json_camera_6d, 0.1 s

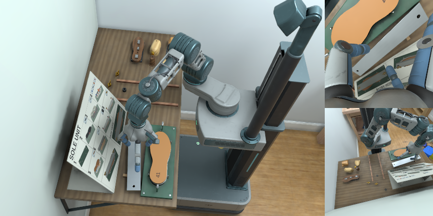R -101 146 1416, -6 58 82, -100 -1 -7, 60, tips 0 -40 157, 123 0 139, 0 39 156, -123 0 139. Base. Camera 1357, 7 -58 -81
{"arm": {"position": [-0.101, 0.146, 1.416], "rotation": [0.029, 0.818, -0.575, -0.998, -0.012, -0.067], "gripper": 0.060, "thumb": [0.000, -0.040, 0.157], "index": [0.123, 0.000, 0.139], "middle": [0.000, 0.039, 0.156], "ring": [-0.123, 0.000, 0.139]}, "base": [0.000, 0.000, 0.000]}

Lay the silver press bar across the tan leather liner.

{"arm": {"position": [-0.115, 0.160, 1.437], "rotation": [0.029, 0.814, -0.580, -0.997, -0.016, -0.073], "gripper": 0.044, "thumb": [0.000, -0.036, 0.155], "index": [0.123, 0.000, 0.139], "middle": [0.000, 0.033, 0.155], "ring": [-0.123, 0.000, 0.139]}, "base": [0.000, 0.000, 0.000]}
